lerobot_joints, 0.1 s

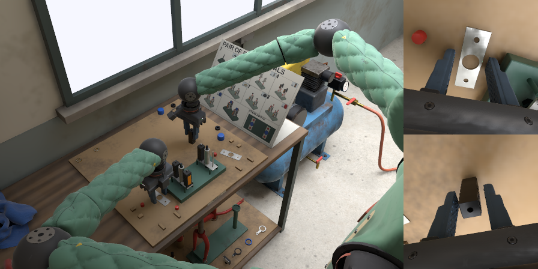R joints 93 38 -116 85 95 -66 -46, 876 -245 57, 0 0 -100, 100 4 0, 33. L joints 84 28 -105 96 -99 72 -108, 767 34 24, 0 0 -100, 2 -100 0, 40. Torso joints 633. Camera 86 550 1050, 51 -55 -66, -74 -67 -1
{"right_j1.pos": 93.3, "right_j2.pos": 37.7, "right_j3.pos": -116.0, "right_j4.pos": 85.1, "right_j5.pos": 94.5, "right_j6.pos": -66.0, "right_j7.pos": -46.4, "right_grip.pos": 30, "left_j1.pos": 83.5, "left_j2.pos": 28.3, "left_j3.pos": -105.4, "left_j4.pos": 96.2, "left_j5.pos": -98.8, "left_j6.pos": 72.0, "left_j7.pos": -108.5, "left_grip.pos": 36, "t1.pos": 632.9}

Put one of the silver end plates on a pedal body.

{"right_j1.pos": 93.3, "right_j2.pos": 37.7, "right_j3.pos": -115.9, "right_j4.pos": 85.0, "right_j5.pos": 94.6, "right_j6.pos": -66.1, "right_j7.pos": -46.5, "right_grip.pos": 0, "left_j1.pos": 83.5, "left_j2.pos": 28.4, "left_j3.pos": -105.5, "left_j4.pos": 96.3, "left_j5.pos": -98.8, "left_j6.pos": 72.0, "left_j7.pos": -108.5, "left_grip.pos": 0, "t1.pos": 632.8}
